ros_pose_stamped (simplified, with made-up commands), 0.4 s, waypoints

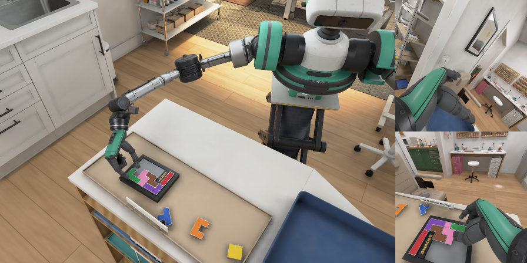R 550 -606 63, 27 55 -79, 89 -45 0, 21, tips 15 21 125, 15 71 126, 7 43 74, -10 40 66, -21 39 60. L 517 129 429, 69 -67 -27, -72 -68 -14, 96, tips 15 12 123, 21 -106 124, 4 -106 125, -13 -107 122, -28 -104 102. Base. Camera 1082 -292 836, -69 -12 -71, -17 98 0
right_pose: {position: {x: 0.5500, y: -0.6060, z: 0.0628}, orientation: {x: -0.806, y: -0.497, z: -0.273, w: 0.170}}
right_gripper: {position: 0.0211}
right_thumb: {thumb_x: 0.0145, thumb_y: 0.0211, thumb_z: 0.1245}
right_index: {index_x: 0.0149, index_y: 0.0712, index_z: 0.1257}
right_middle: {middle_x: 0.0066, middle_y: 0.0434, middle_z: 0.0741}
right_ring: {ring_x: -0.0096, ring_y: 0.0399, ring_z: 0.0656}
right_little: {little_x: -0.0214, little_y: 0.0388, little_z: 0.0598}
left_pose: {position: {x: 0.5173, y: 0.1285, z: 0.4286}, orientation: {x: 0.715, y: -0.353, z: 0.574, w: 0.184}}
left_gripper: {position: 0.0960}
left_thumb: {thumb_x: 0.0150, thumb_y: 0.0120, thumb_z: 0.1231}
left_index: {index_x: 0.0211, index_y: -0.1056, index_z: 0.1242}
left_middle: {middle_x: 0.0040, middle_y: -0.1062, middle_z: 0.1253}
left_ring: {ring_x: -0.0126, ring_y: -0.1069, ring_z: 0.1215}
left_little: {little_x: -0.0281, little_y: -0.1044, little_z: 0.1022}
base: {forward: 0.0000, left: 0.0000, turn_left: 0.000}

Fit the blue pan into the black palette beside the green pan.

right_pose: {position: {x: 0.5999, y: -0.5308, z: 0.0662}, orientation: {x: -0.905, y: -0.348, z: -0.228, w: 0.092}}
right_gripper: {position: 0.0148}
right_thumb: {thumb_x: 0.0155, thumb_y: 0.0252, thumb_z: 0.1235}
right_index: {index_x: 0.0159, index_y: 0.0657, index_z: 0.1247}
right_middle: {middle_x: 0.0066, middle_y: 0.0435, middle_z: 0.0732}
right_ring: {ring_x: -0.0097, ring_y: 0.0403, ring_z: 0.0653}
right_little: {little_x: -0.0210, little_y: 0.0388, little_z: 0.0593}
left_pose: {position: {x: 0.5173, y: 0.1289, z: 0.4288}, orientation: {x: 0.715, y: -0.353, z: 0.574, w: 0.184}}
base: {forward: -0.0003, left: 0.0000, turn_left: 0.000}
